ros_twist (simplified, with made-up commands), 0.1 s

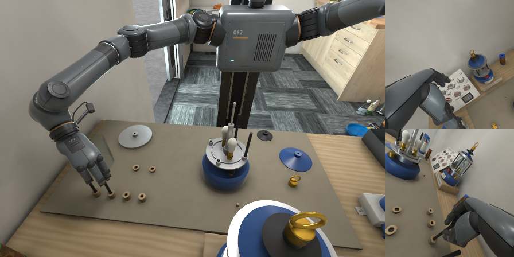R 663 -465 115, 9 10 -99, 63 76 13, 12, tips 17 33 123, 25 60 125, 6 61 125, -13 40 67. L 610 119 500, -1 0 -100, -100 0 1, 96, tips 17 13 122, 29 -106 123, 6 -107 125, -18 -107 121. Base. Camera 952 -176 562, -75 -7 -66, -8 100 -2

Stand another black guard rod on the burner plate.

right_twist: {linear: {x: 0.000, y: 0.000, z: 0.000}, angular: {x: 0.00, y: 0.00, z: 0.00}}
right_gripper: {position: 0.003}
right_thumb: {thumb_x: 0.000, thumb_y: 0.016, thumb_z: -0.002}
right_index: {index_x: -0.001, index_y: -0.013, index_z: -0.010}
right_middle: {middle_x: 0.000, middle_y: -0.021, middle_z: -0.002}
right_ring: {ring_x: 0.000, ring_y: 0.000, ring_z: 0.000}
left_twist: {linear: {x: 0.000, y: 0.000, z: 0.000}, angular: {x: 0.00, y: 0.00, z: 0.00}}
left_gripper: {position: 0.096}
left_thumb: {thumb_x: 0.000, thumb_y: 0.000, thumb_z: 0.000}
left_index: {index_x: 0.000, index_y: 0.000, index_z: 0.000}
left_middle: {middle_x: 0.000, middle_y: 0.000, middle_z: 0.000}
left_ring: {ring_x: 0.000, ring_y: 0.000, ring_z: 0.000}
cmd_vel: {linear: {x: 0.000, y: 0.000}, angular: {z: 0.00}}
